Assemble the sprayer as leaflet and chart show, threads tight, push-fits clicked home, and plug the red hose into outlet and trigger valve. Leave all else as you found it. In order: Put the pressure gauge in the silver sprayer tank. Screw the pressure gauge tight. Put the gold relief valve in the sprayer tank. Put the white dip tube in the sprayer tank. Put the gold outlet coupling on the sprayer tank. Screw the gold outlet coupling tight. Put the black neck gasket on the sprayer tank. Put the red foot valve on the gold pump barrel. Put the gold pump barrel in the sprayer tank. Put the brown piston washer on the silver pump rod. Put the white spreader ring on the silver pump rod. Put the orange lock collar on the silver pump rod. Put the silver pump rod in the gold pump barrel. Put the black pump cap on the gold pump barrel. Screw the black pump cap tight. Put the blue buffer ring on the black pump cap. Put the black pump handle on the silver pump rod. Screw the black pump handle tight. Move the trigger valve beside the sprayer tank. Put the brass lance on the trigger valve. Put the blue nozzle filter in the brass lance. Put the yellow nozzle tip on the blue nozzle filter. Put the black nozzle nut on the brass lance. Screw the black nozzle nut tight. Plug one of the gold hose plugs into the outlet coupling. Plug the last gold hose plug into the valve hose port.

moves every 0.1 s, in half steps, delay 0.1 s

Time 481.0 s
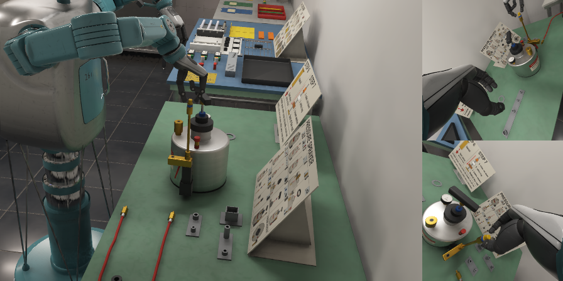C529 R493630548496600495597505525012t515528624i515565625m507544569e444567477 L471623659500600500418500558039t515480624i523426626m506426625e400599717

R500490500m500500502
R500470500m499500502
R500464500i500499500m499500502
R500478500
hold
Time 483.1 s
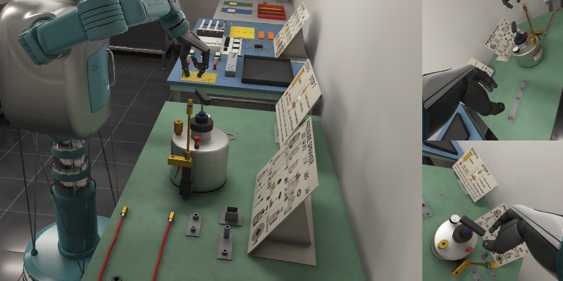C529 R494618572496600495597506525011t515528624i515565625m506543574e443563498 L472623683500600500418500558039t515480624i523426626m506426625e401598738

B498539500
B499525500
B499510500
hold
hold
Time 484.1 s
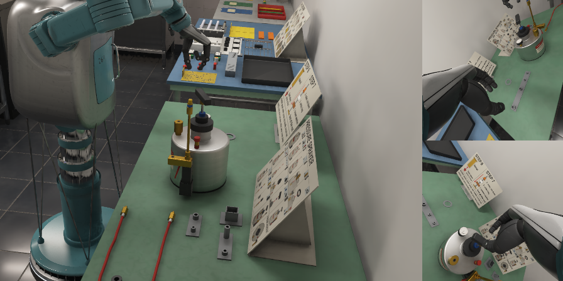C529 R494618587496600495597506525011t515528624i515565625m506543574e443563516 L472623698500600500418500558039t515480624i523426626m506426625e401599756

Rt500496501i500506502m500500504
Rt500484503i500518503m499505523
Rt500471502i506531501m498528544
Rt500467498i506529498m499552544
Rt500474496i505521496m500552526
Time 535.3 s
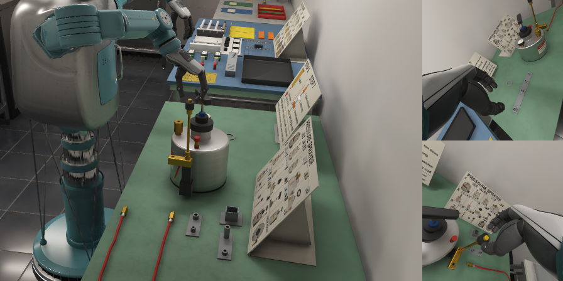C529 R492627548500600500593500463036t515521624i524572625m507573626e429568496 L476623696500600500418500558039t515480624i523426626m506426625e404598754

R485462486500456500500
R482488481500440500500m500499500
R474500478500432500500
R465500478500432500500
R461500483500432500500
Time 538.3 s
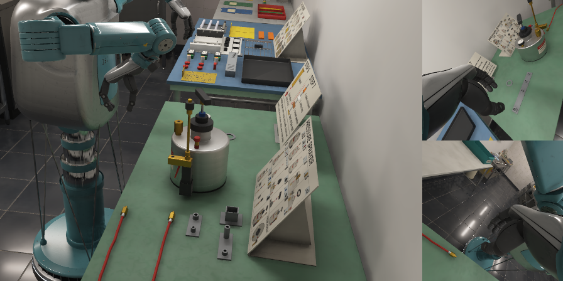C529 R446629520500600500400500506034t515522624i524571625m507571626e411575487 L476623695500600500418500558039t515480624i523426626m506426625e404598754

R500588500e513540495
R500590500e514538497
R500590500e511532497
R500590500e516534498
R500588500e518536501 Le501506499
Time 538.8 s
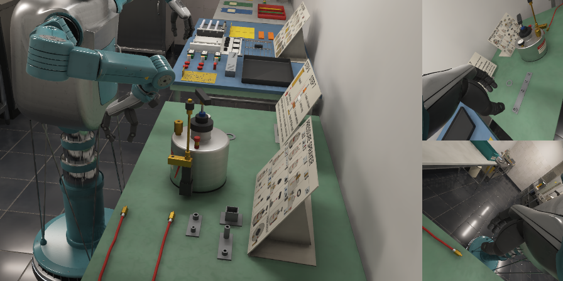C529 R445653520500600500400500505034t515522624i524571625m507571626e415584486 L476623695500600500418500558039t515480624i523426626m506426625e404598754

R500588500e519536504
R500588500e520538505
R500588500e523542508
R500590500e524540509
R500590500e523542511
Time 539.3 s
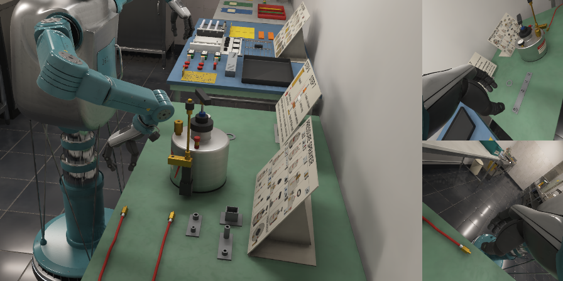C529 R445677520500600500400500505034t515522624i524571625m507571626e421594487 L476623695500600500418500558039t515480624i523426626m506426625e404598754

R500588500e522542512
R499588501
R500588500
R500582500
R500552500
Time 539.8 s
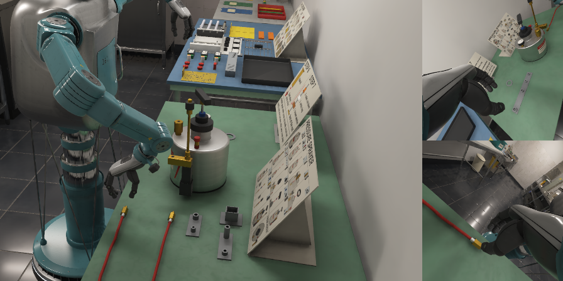C529 R445701520500600500400500505034t515522624i524571625m507571626e428605492 L476623695500600500418500558039t515480624i523426626m506426625e404598754

hold
R500500500
hold
R500504500
R500522500
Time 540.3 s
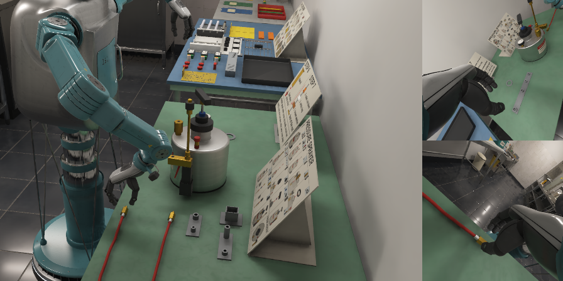C529 R445706520500600500400500505034t515522624i524571625m507571626e430609493 L476623695500600500418500558039t515480624i523426626m506426625e404598754

R500540500
R500542500
R503536500
R503526500e512512511
R500516500e512506508
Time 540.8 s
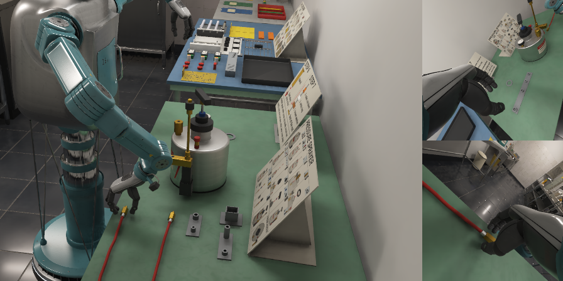C529 R446715520500600500400500505034t515522624i524571625m507571626e433614496 L476623695500600500418500558039t515480624i523426626m506426625e404598754

R500506500
R500504500
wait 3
R500502500
Ri501500500
Rm499501500
hold
hold
Rt500505500i500495500m500495500
hold
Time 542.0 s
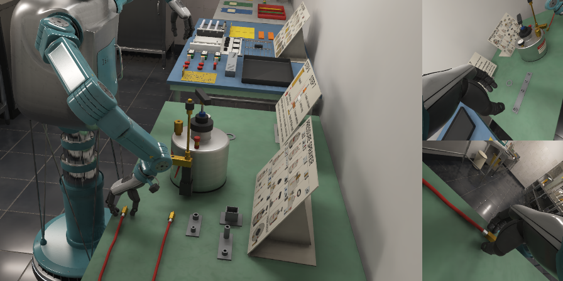C529 R446716520500600500400500505034t515522624i524571625m506572625e434614497 L476623696500600500418500558039t515480624i523426626m506426625e404598754

Ri499495500
Rt500505500i499495500m501495500
Ri500495500m500495500
Rt500505500i500495500m500495500
Rt500505500i500495500m500495500
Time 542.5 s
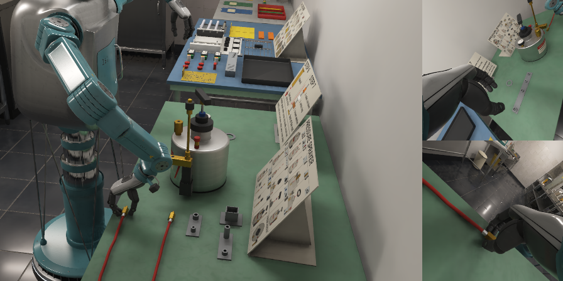C529 R446716520500600500400500505020t515528625i524563625m506563625e434614497 L476623696500600500418500558039t515480624i523426626m506426625e404598754

Rt500505500i500495500m500495500
Rt500502500i500499500m500499500
Rt501512496i499495498m500496497
Rt502522492i498491496m499492495
Rt503529489i497487495m499488494
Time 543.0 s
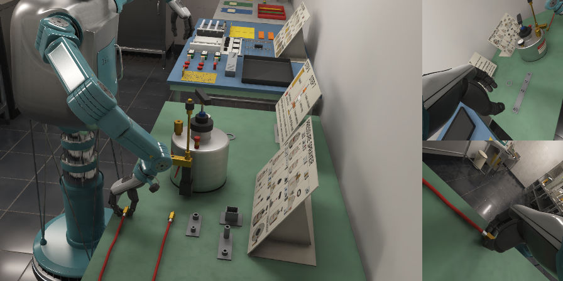C529 R446716520501600500400501505015t515530625i524560625m506560625e434614497 L476623696500600500418500558039t515480624i523426626m506426625e404598754

Rt503527490
Ri498487495
hold
Rt502525490
hold
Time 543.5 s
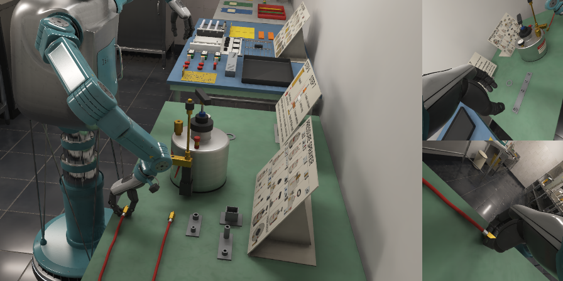C529 R446716520500600500400500505012t516532624i524559625m506559624e434614497 L476623696500600500418500558039t515480624i523426626m506426625e404598754

R499492501
R499478501
R500464500
R500460500
R500460500
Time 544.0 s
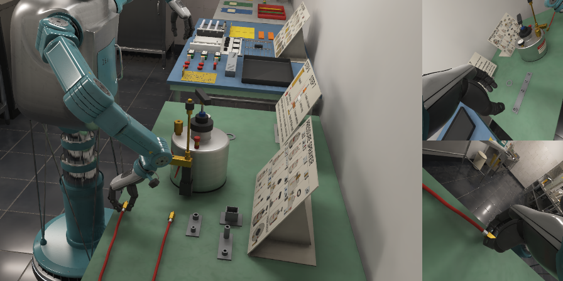C529 R446710520501600500400501505012t515532624i524559625m506559624e432612495 L476623695500600500418500558039t515480624i523426626m506426625e404598754

R500462500
R500470500
hold
hold
R500500500
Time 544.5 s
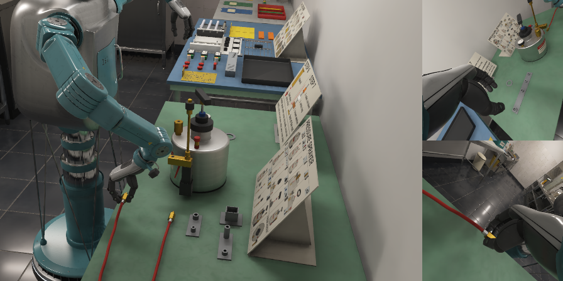C529 R446703520500600500400500505012t515532624i524559625m506559624e429608493 L476623695500600500418500558039t515480624i523426626m506426625e404598754

hold
R500484500
R500456500
R500436500
R500432500e478466485
R500446500e488474492
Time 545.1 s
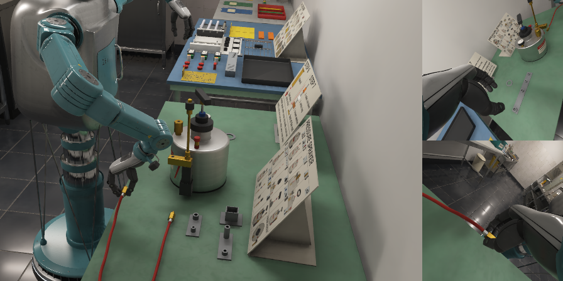C529 R446695520501600500400501505012t515532624i524559625m506559624e426604490 L476623695500600500418500558039t515480624i523426626m506426625e404598754

R500474500
hold
hold
hold
hold
R500494500 L500494500
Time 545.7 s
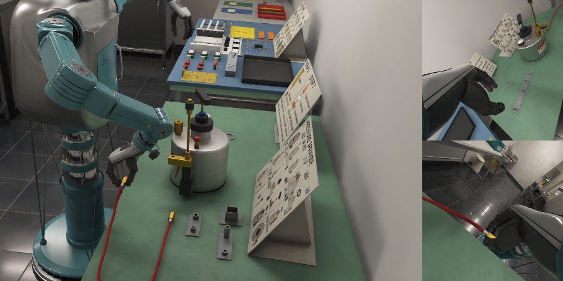C529 R446688520500600500400500505012t515532624i524559625m506559624e424601489 L476623696500600500418500558039t515480624i523426626m506426625e404598754

R500484500e490500499 L500484500e494476500
R500474500e484494499 L499474501e490456502
R499466499e484486502 L497466500e490448502
R500458500e486476503 L499458499e493444502
R500450500e487468502 L500450500e496440502
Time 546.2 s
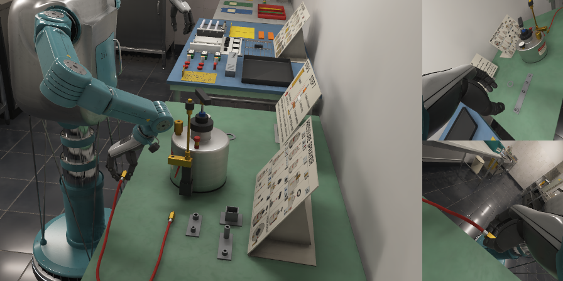C529 R446682520500600500400500505012t515532624i524559625m506559624e422599489 L475617696500600500418500558039t515480624i523426626m506426625e403591754

R500448500e487468502 L500448500e499446501
R500452500e487468502 L500450500e499448501
R500456500e492466503 L500456500e496448502
R500458500e494466503 L500460500e496450502
R500460500e494468503 L500460500e497454500
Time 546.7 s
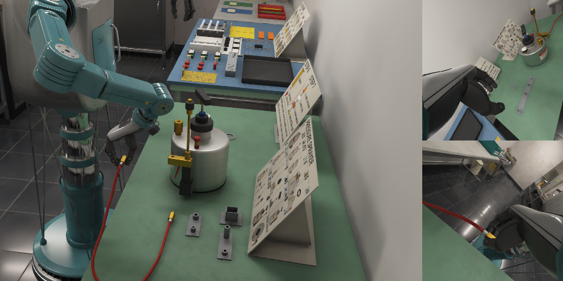C529 R446669520500600500400500505012t515532624i524559625m506559624e418590490 L475604696500600500418500558039t515480624i523426626m506426625e403576754

R500462500e494468503 L500462500e497458500
R500460500e494468503 L500460500e497458500
R500460500t501525490m500490496e494468503 L500460500e499456501
R500462500e496468504 L500462500e497456500
R500460500e496466504 L500460500e497454500
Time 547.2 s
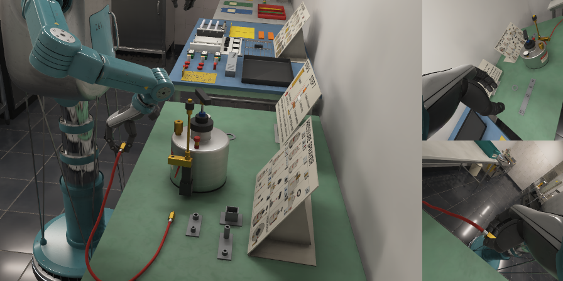C529 R446658520500600500400500505012t515532624i524559625m506559624e417582490 L475593696500600500418500558039t515480624i523426626m506426625e402564754

R500456500e494464503 L500458500e497452500
R500456500e494464503 L500458500e499452501
R501454501e496464502 L501454499e500452500
R500462500e497468503 L503462500e500458500
R500462500e497470503 L500464500e500460500
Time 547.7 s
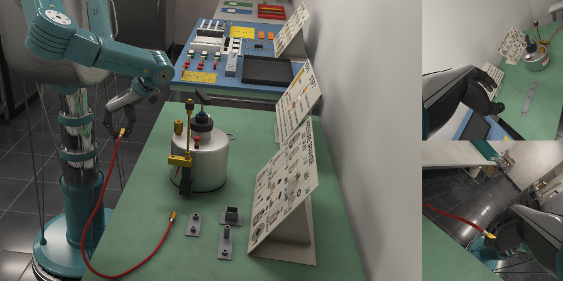C529 R446646520500600500400500505012t514533624i524559625m507560625e415572491 L476581695500600500418500558039t515480624i523426626m506426625e402551754

R500462500e494470503 L500460500e497460500
R500462500e496468504 L500462500e497458500
R500460500e496466504 L500460500e497452500
R500456500e494466503 L500458500e497450500
R500462500e496470504 L500462500e497452500
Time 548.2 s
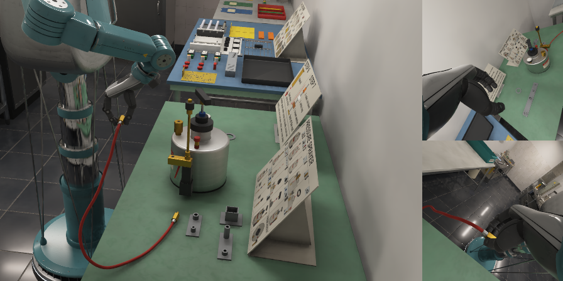C529 R446636520500600500400500505012t514533624i524559625m507560625e414563492 L476571695500600500418500558039t515480624i523426626m506426625e402539754

R500470500e497474506 L500470500e497454500
R500480500t503525490e497486503 L500480500e497466500
Re496500502 Le497484500
hold
hold
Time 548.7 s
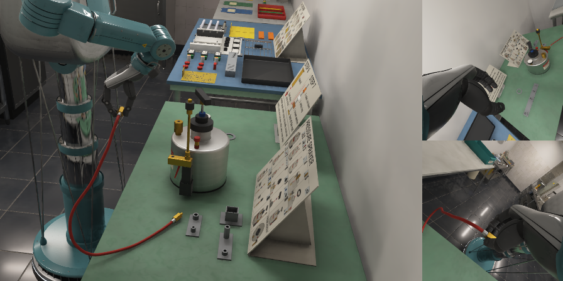C529 R446631520500600500400500505012t514533624i524559625m507560625e413559493 L476565695500600500418500558039t515480624i523426626m506426625e401530754

hold
hold
hold
R500498500
hold
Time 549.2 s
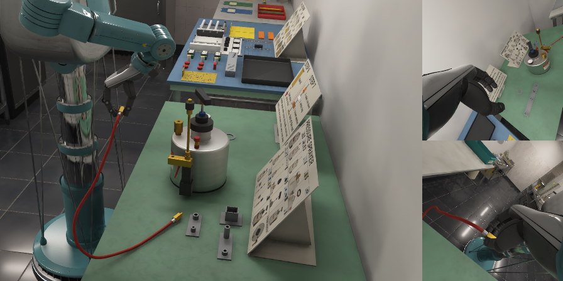C529 R446631520500600500400500505012t514533624i524559625m507560625e413559493 L476565695500600500418500558039t515480624i523426626m506426625e401530754

Rt504525490i498488496
hold
hold
hold
hold
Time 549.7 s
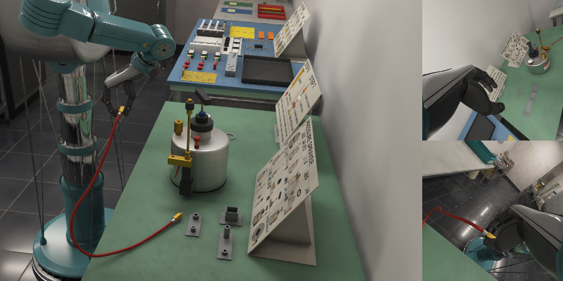C529 R446630520500600500400500505012t515533624i524559625m507560625e413559493 L476565695500600500418500558039t515480624i523426626m506426625e401530754

hold
hold
hold
R500454500 L507514496
R500410500 L514532491
R503398503500504503500 L521562487
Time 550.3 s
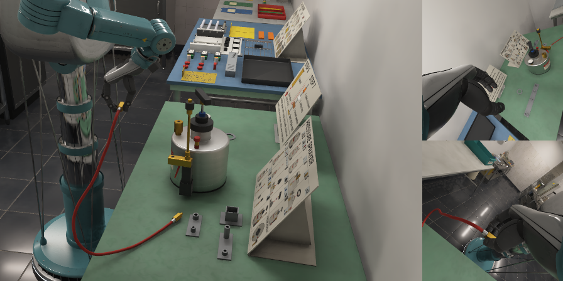C529 R446624520500600500400500505012t515533624i524559625m507560625e412557492 L477567695500600500418500558039t515480624i523426626m506426625e402530754

R505414510497512509500e513464495 L522588482
R515442519493528516500e531466505 L518600478
R522468529492544523500e546478516 L512602476
R525488535491554527500e550492522 L505602469
R527498536490558529500 L496602466
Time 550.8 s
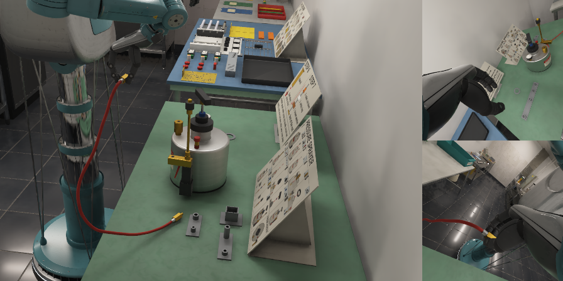C529 R448608525487599497405489530012t515533624i524559625m507560625e417549492 L481591689499600500418500558039t515480624i523426626m506426625e409535753

R528502537491558530500 L486600462
R528502537491558530500 L479600461
R527502536488560530500 L468602459
R525502535488560530500 L462602459
R525502535490558529500 L473600461
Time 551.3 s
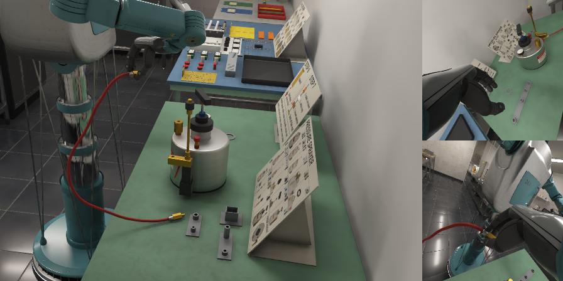C529 R455608535459591502441472576012t515533624i524559625m507560625e427553499 L476619679499600500418500558039t515480624i523426626m506426625e417547751

R527502533490558529500 L489592468
R527502533492558529500t505526489m499489495 L497558483
R525504532497558530500 L498522496
R522502532500558530500 L500502500
R521502530502558530500
